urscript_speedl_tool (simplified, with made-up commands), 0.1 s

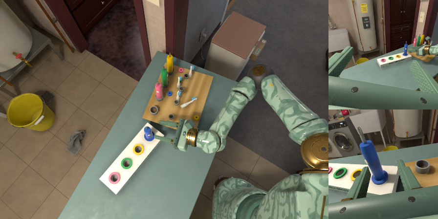R -40 820 229, -92 26 29, 30 2 95, 51. L 23 573 -332, -51 7 86, 84 28 47, 110. Base. Camera 1781, -3 93 36, 100 3 0

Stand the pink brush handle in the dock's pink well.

right: speedl(in_tool([0.029, 0.149, -0.019, -0.53, -0.34, 0.21]), a=5)
right: rq_move(136)
left: speedl(in_tool([0.000, 0.000, 0.000, 0.00, 0.00, 0.00]), a=5)
left: rq_move(0)
set_base([0.000, 0.000, 0.00])
